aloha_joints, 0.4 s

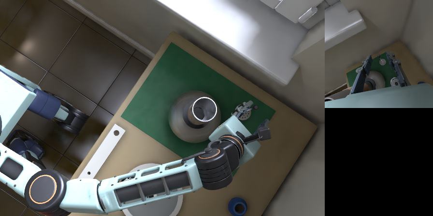R joints 0 66 81 50 132 -63 -29, 652 448 267, 16 62 -77, 97 -25 0, 50. Torso joints 277. Base. Camera 485 252 1345, -4 7 -100, 82 57 1
[0.004, 1.153, 1.420, 0.868, 2.310, -1.107, -0.506, 0.37, 0.277, 0.000, 0.000, 0.000]

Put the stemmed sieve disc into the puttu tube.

[-0.008, 1.185, 1.419, 0.884, 2.300, -1.079, -0.533, 0.37, 0.277, 0.000, 0.000, 0.000]
